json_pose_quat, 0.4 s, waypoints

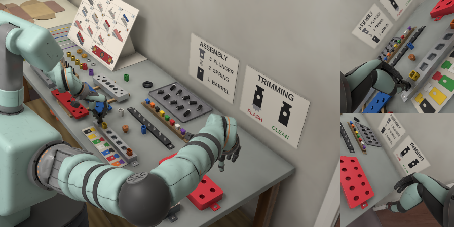R 452 -425 193, 0 0 -100, 99 17 0, 37, tips 13 14 105, 18 65 105, 3 64 106. L 444 134 57, 3 0 -100, -96 29 -3, 10, tips 13 -27 104, 18 -50 105, 3 -49 105. Base. Camera -229 -843 934, 59 55 -60, 69 -72 3
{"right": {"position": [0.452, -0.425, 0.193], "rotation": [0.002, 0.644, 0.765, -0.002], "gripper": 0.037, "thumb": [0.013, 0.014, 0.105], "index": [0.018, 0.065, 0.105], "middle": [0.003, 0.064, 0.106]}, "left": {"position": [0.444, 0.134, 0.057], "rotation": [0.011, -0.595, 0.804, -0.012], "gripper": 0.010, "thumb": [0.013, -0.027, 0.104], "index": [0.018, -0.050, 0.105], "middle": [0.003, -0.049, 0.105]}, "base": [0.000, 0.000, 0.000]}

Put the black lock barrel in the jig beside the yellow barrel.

{"right": {"gripper": 0.038, "index": [0.018, 0.065, 0.106]}, "left": {"position": [0.443, 0.133, 0.045], "rotation": [0.011, -0.594, 0.804, -0.012], "gripper": 0.000, "thumb": [0.013, -0.037, 0.102], "index": [0.017, -0.044, 0.103], "middle": [0.003, -0.044, 0.103]}}
